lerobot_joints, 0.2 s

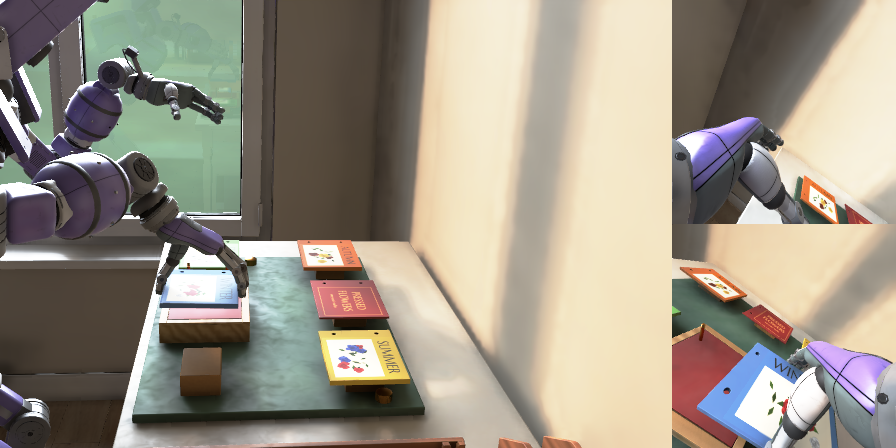R joints 54 86 -29 139 -131 71 -114, 429 -301 118, 3 0 -100, 99 -16 3, 96, tips 15 -21 118, 21 113 121, 4 111 123, -12 111 120. L joints 49 45 23 127 69 -79 73, 504 267 309, 39 -80 -45, -90 -44 0, 96, tips 15 12 123, 21 -106 124, 4 -106 125, -13 -107 122. Torso joints 376. Base. Camera 262 -1482 625, 30 90 -31, 95 -30 5
{"right_j1.pos": 54.3, "right_j2.pos": 86.4, "right_j3.pos": -29.2, "right_j4.pos": 139.0, "right_j5.pos": -131.0, "right_j6.pos": 70.7, "right_j7.pos": -114.0, "right_grip.pos": 100, "right_thumb_x.pos": 14.8, "right_thumb_y.pos": -20.8, "right_thumb_z.pos": 118.1, "right_index_x.pos": 21.5, "right_index_y.pos": 112.7, "right_index_z.pos": 120.6, "right_middle_x.pos": 3.9, "right_middle_y.pos": 111.3, "right_middle_z.pos": 122.8, "right_ring_x.pos": -12.1, "right_ring_y.pos": 111.2, "right_ring_z.pos": 119.8, "left_j1.pos": 49.1, "left_j2.pos": 45.2, "left_j3.pos": 22.5, "left_j4.pos": 126.9, "left_j5.pos": 68.6, "left_j6.pos": -78.7, "left_j7.pos": 73.1, "left_grip.pos": 100, "left_thumb_x.pos": 15.0, "left_thumb_y.pos": 12.0, "left_thumb_z.pos": 123.1, "left_index_x.pos": 21.1, "left_index_y.pos": -105.6, "left_index_z.pos": 124.2, "left_middle_x.pos": 4.0, "left_middle_y.pos": -106.2, "left_middle_z.pos": 125.3, "left_ring_x.pos": -12.6, "left_ring_y.pos": -106.9, "left_ring_z.pos": 121.5, "t1.pos": 376.5, "forward.pos": 0.0, "left.pos": 0.0, "turn_left.pos": 0.0}

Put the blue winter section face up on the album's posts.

{"right_j1.pos": 62.6, "right_j2.pos": 69.8, "right_j3.pos": -33.8, "right_j4.pos": 140.4, "right_j5.pos": -136.7, "right_j6.pos": 87.7, "right_j7.pos": -114.4, "right_grip.pos": 100, "right_thumb_x.pos": 12.7, "right_thumb_y.pos": -16.4, "right_thumb_z.pos": 119.1, "right_index_x.pos": 21.2, "right_index_y.pos": 103.1, "right_index_z.pos": 124.2, "right_middle_x.pos": 4.1, "right_middle_y.pos": 107.0, "right_middle_z.pos": 123.6, "right_ring_x.pos": -11.8, "right_ring_y.pos": 107.6, "right_ring_z.pos": 121.1, "left_j1.pos": 49.0, "left_j2.pos": 45.1, "left_j3.pos": 22.6, "left_j4.pos": 126.8, "left_j5.pos": 68.6, "left_j6.pos": -78.6, "left_j7.pos": 73.0, "left_grip.pos": 100, "left_thumb_x.pos": 15.0, "left_thumb_y.pos": 12.0, "left_thumb_z.pos": 123.1, "left_index_x.pos": 21.1, "left_index_y.pos": -105.6, "left_index_z.pos": 124.2, "left_middle_x.pos": 4.0, "left_middle_y.pos": -106.2, "left_middle_z.pos": 125.3, "left_ring_x.pos": -12.6, "left_ring_y.pos": -106.9, "left_ring_z.pos": 121.5, "t1.pos": 376.7, "forward.pos": 0.0, "left.pos": -0.1, "turn_left.pos": 0.0}
